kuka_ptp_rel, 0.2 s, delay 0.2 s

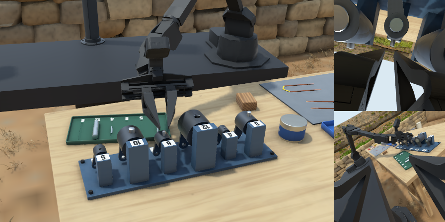R joints 4 -24 163 106 70 51, 262 -272 197, 36 93 -8, 91 -36 -20, 66. L joints 47 39 83 -96 41 117, 581 99 101, 94 -5 -35, 6 100 0, 16. Camera 1215 -41 480, -86 20 -48, 22 97 1

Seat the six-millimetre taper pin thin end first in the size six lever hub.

L: PTP_REL {A1 0.00, A2 0.00, A3 -0.15, A4 0.09, A5 -0.01, A6 -0.11}
L: GRIP(15.4)
